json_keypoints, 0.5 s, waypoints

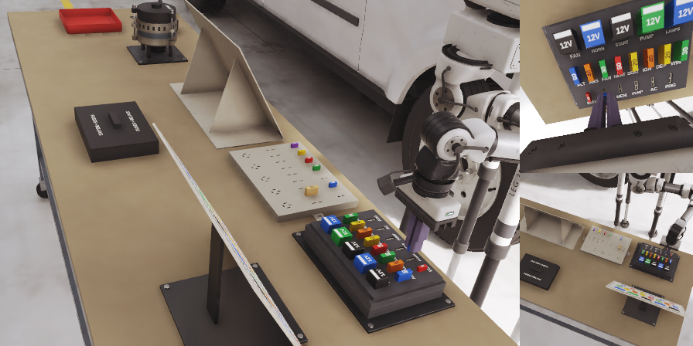R 575 305 66, -1 0 -100, 0 -100 0, 4. Base. Camera 1222 896 687, -40 -75 -52, -90 42 9
{"arm": {"points": [576.2, 305.5, 186.5, 575.2, 317.3, 66.4, 575.2, 292.9, 66.5]}, "base": [0.0, 0.0, 0.000]}

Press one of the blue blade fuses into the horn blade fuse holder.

{"arm": {"points": [576.3, 307.9, 177.9, 575.6, 318.5, 58.0, 575.5, 298.1, 57.9]}, "base": [-0.3, -0.3, 0.000]}
